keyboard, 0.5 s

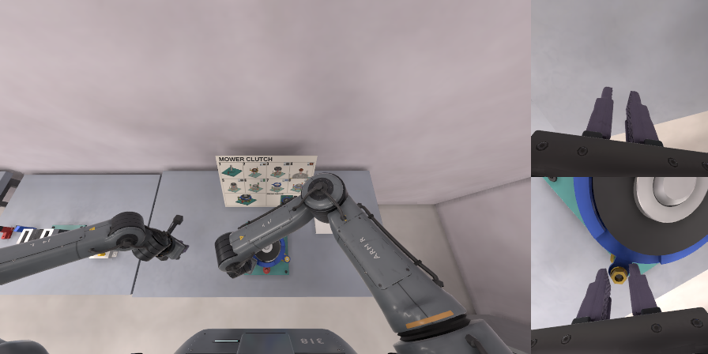R -80 792 -28, 1 100 0, 89 -1 -46, 26. L -326 743 21, 0 100 0, 87 0 -50, 20. Base. Head 0 67. Camera 901, 0 92 39, 100 0 0

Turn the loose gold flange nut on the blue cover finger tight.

R> q60
